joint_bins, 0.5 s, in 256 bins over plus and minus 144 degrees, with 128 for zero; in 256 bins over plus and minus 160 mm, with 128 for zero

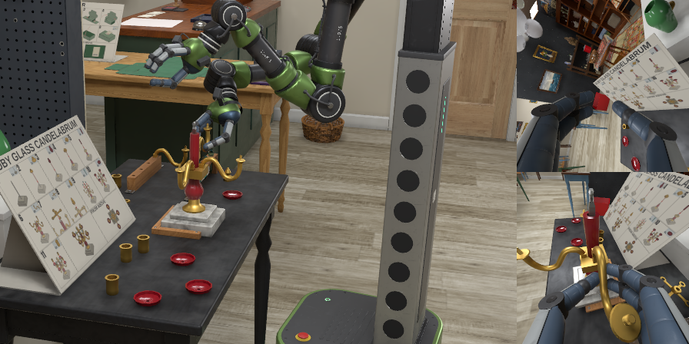R joints -57 32 58 58 -75 25, 352 445 933, 12 82 -55, 99 -5 14, 5, tips 0 -11 145, 12 11 146, -12 10 147. L joints 41 -1 138 2 -103 28, 426 563 1126, 51 80 -31, 9 -41 -91, 25, tips 0 22 146, 12 -20 146, -12 -20 147. Torso joints 667. Base. Camera -439 2148 1491, 33 -89 -32, -93 -36 3

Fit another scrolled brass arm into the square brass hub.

127 129 126 126 130 128 0 128 128 128 128 128 128 128 128 128 128 128 128 128 128 128 51 128 128 128 128 128 128 128 128 128 128 128 128 128
